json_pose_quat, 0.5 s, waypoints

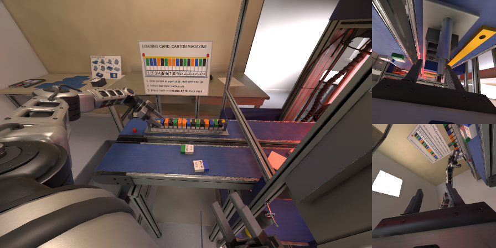R 252 43 1054, 47 84 26, -24 40 -88, 57. L 474 490 962, 38 -60 -71, 84 54 -1, 56. Base. Head 36 38. Camera 110 51 1372, 64 46 -61, 59 -81 0
{"right": {"position": [0.252, 0.043, 1.054], "rotation": [0.792, -0.545, 0.273, -0.035], "gripper": 0.057}, "left": {"position": [0.474, 0.490, 0.962], "rotation": [0.334, 0.440, 0.813, -0.186], "gripper": 0.056}, "base": [0.000, 0.000, 0.000], "head": [0.628, 0.662]}

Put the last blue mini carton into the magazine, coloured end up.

{"right": {"position": [0.252, 0.043, 1.055]}, "left": {"position": [0.456, 0.438, 1.012], "rotation": [0.184, 0.453, 0.866, -0.110]}, "head": [0.626, 0.662]}
